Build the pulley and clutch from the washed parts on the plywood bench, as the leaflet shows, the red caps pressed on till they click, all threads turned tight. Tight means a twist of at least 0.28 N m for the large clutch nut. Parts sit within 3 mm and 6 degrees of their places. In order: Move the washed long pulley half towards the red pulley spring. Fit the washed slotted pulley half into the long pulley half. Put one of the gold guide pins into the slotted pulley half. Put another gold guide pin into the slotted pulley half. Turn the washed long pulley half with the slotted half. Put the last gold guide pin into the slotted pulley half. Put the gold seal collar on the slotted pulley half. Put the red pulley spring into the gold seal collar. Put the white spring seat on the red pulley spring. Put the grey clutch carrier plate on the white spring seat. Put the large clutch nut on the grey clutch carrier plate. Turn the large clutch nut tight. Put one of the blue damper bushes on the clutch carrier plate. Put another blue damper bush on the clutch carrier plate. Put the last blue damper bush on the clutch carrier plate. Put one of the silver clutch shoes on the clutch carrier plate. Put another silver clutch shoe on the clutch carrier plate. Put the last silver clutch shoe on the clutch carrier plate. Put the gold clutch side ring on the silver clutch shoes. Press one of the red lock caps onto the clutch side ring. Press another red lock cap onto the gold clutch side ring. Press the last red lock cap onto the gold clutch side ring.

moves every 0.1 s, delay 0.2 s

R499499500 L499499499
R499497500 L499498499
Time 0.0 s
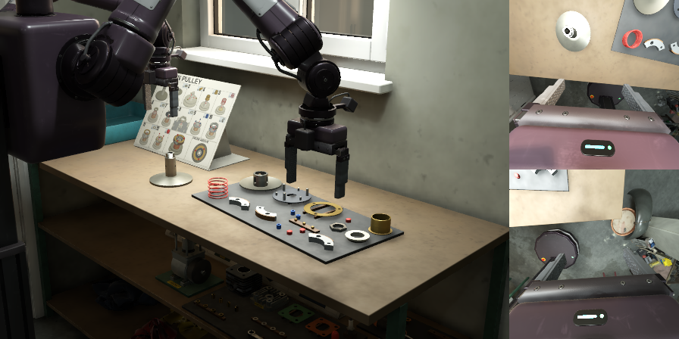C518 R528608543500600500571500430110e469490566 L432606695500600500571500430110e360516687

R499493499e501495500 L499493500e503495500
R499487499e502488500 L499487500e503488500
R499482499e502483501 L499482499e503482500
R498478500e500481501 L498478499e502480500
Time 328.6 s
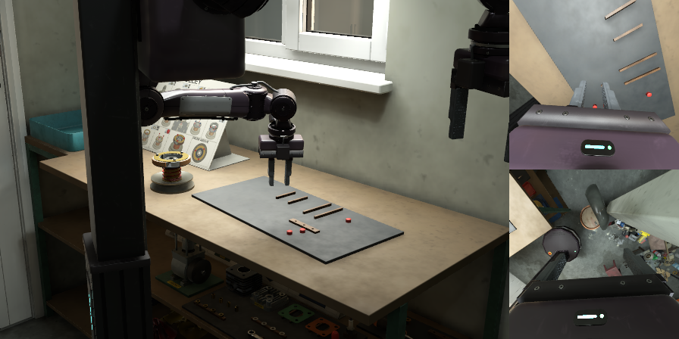C518 R578564464500600500533500406110e535447511 L516644643498600508600502500030e433580612

L508521461495522500500
L506522472496516499500
L503519485498509499500
L500514495499503500500
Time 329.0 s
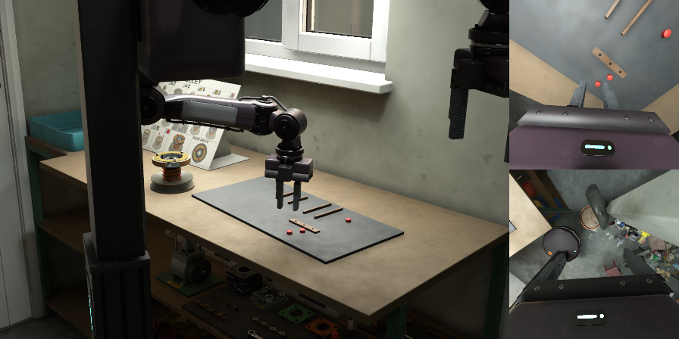C518 R578564464500600500533500406110e535447511 L520654623499600502593501463030e435580618

L499509499
L499505500
hold
hold
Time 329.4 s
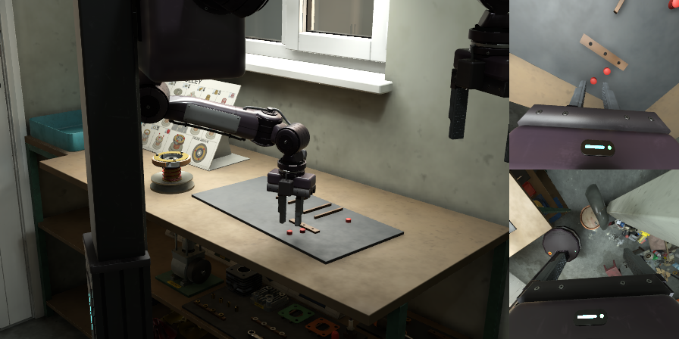C518 R578564464500600500533500406110e535447511 L521659621500600500591501458030e436580621

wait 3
L498500501
L498500502
hold
hold
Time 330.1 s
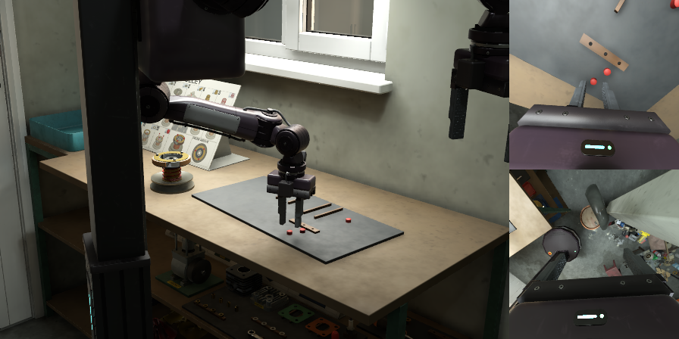C518 R578564464500600500533500406110e535447511 L521660621500600500591500458030e436580621

hold
L499509500
L499517500
L499513501
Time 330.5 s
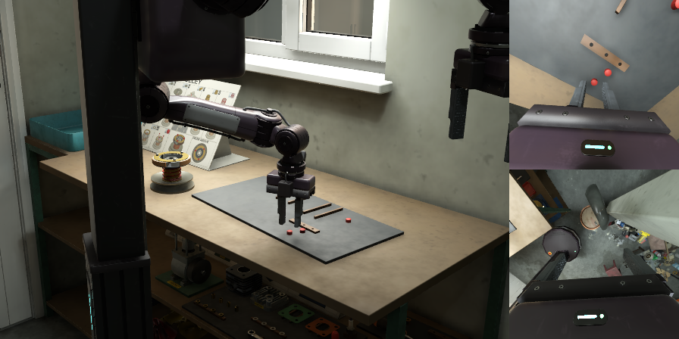C518 R578564464500600500533500406110e535447511 L521661621500600500591500458030e437580622

L499506500
hold
L499500500
hold
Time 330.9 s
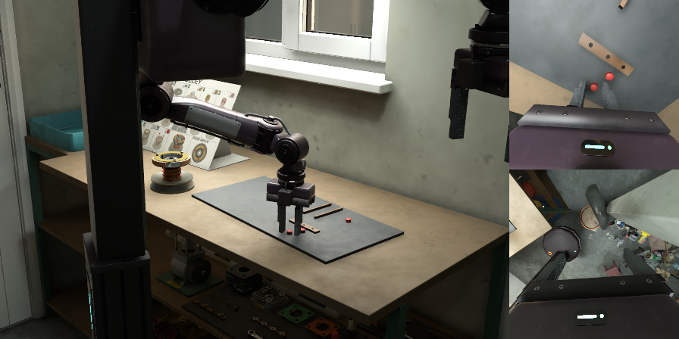C518 R578564464500600500533500406110e535447511 L521665621500600500591500458030e438580624

L499500500500500500470
hold
hold
hold
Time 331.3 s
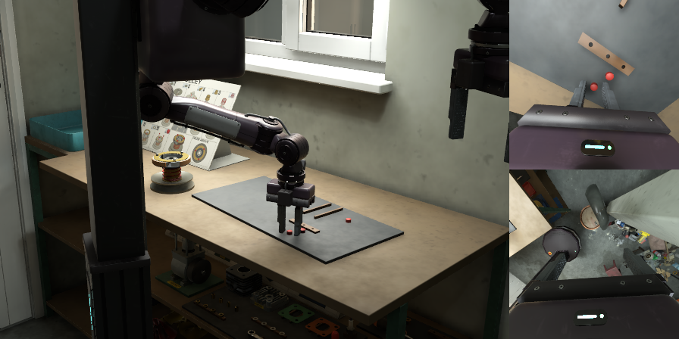C518 R578564464500600500533500406110e535447511 L521665621500600500591501458026e438580624

hold
hold
L499495501
L499488501
L499486500
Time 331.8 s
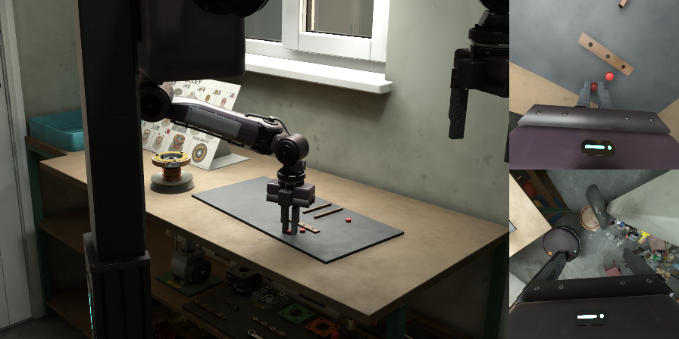C518 R578564464500600500533500406110e535447511 L521665621500600500591501458013e437580623

L499490500
L499495500
hold
hold
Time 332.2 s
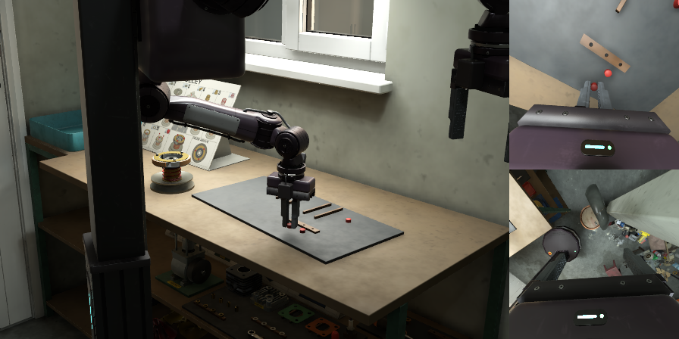C518 R578564464500600500533500406110e535447511 L521660621500600500591500458013e436580621

L498486504500499499500
L498474508501496499500
L495475516502491500500
L493482526503486501500
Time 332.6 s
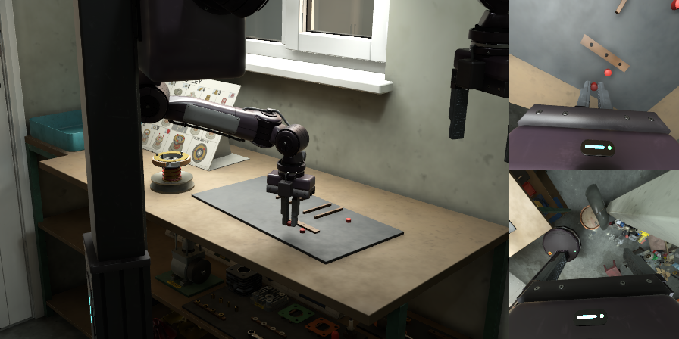C518 R578564464500600500533500406110e535447511 L521656622501600500592500460013e435580618

L492484538504480501500
L490483547505476500500
L488482550506474500500
L486483550506473500500
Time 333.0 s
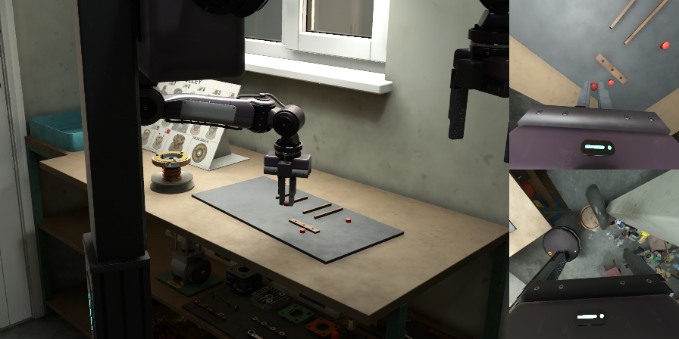C518 R578564464500600500533500406110e535447511 L518648635499600505599502484013e434580613

L484483550506472500500
L481483549506472499500
L479483547505471499500
L477484546505471499500
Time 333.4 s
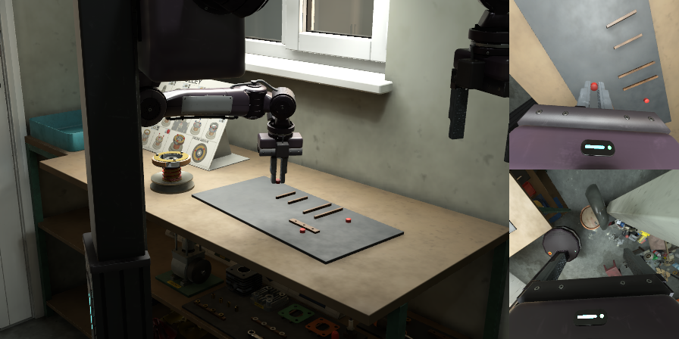C518 R578564464500600500533500406110e535447511 L512640658495599512597501525013e434580612

L475484545505471499500
L473484545505470498500e510503506
L471486543504469497500e511503506
L468487541503468498500e509502508
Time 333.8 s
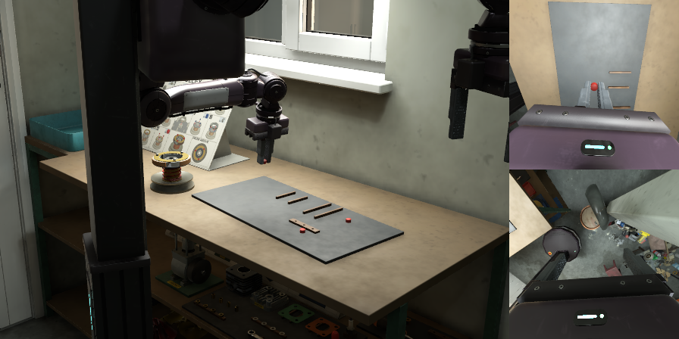C518 R578564464500600500533500406110e535447511 L502633678491598516576496565013e438581613

L466488539503468497500e508501510
L464489538503467497500e508500512
L462492536503465496500
L460494534502464496500
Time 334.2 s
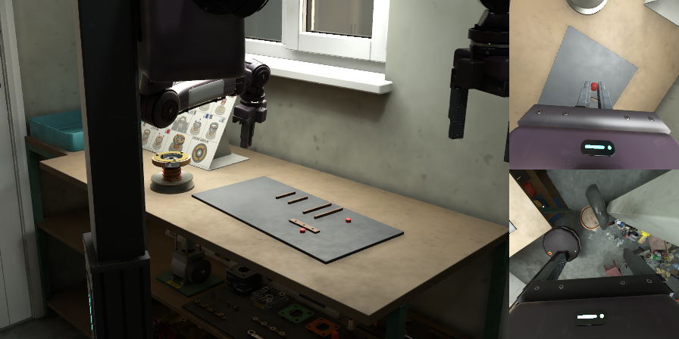C518 R578564465500600500533500406110e535447511 L488628696488598515536490593013e442582616

L458497530501463495500
L456500528501462495500
L455504525501461494500
L455506522500459494500
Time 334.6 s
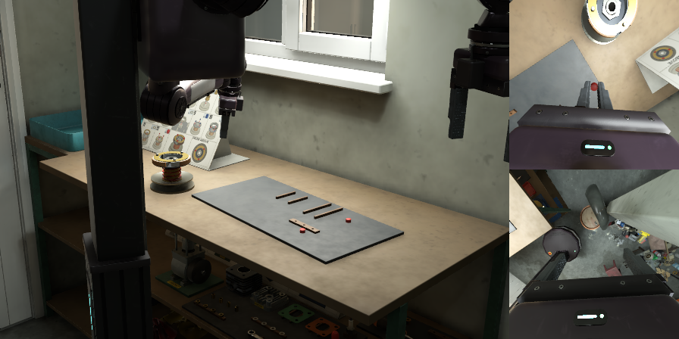C518 R578564465500600500533500406110e535447511 L471626710488599510480488597013e446582622

L456510518499459493500
L458513514498461493500
L467518510498469494500
L476521507499478496500
